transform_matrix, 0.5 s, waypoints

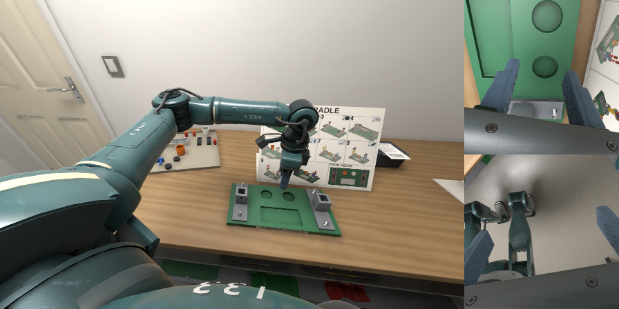R 329 -319 321, 0 0 -100, 0 -100 0, 110. L 474 101 109, 0 -1 -100, 96 27 0, 47. Base. Head 34 37. Camera 102 48 461, 66 44 -60, 55 -83 0
right matrix: 1.000 0.001 0.000 0.329 0.001 -1.000 0.001 -0.319 0.000 -0.001 -1.000 0.321; gripper: 0.110
left matrix: -0.270 0.963 0.004 0.474 0.963 0.270 -0.008 0.101 -0.009 0.002 -1.000 0.109; gripper: 0.047
base: 0.000 0.000 0.000
head: 0.585 0.648

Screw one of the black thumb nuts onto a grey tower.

right matrix: 1.000 0.001 0.000 0.329 0.001 -1.000 0.000 -0.319 0.000 0.000 -1.000 0.322
left matrix: 0.117 0.993 -0.003 0.429 0.993 -0.117 -0.004 0.297 -0.004 -0.002 -1.000 0.091; gripper: 0.043
head: 0.583 0.648
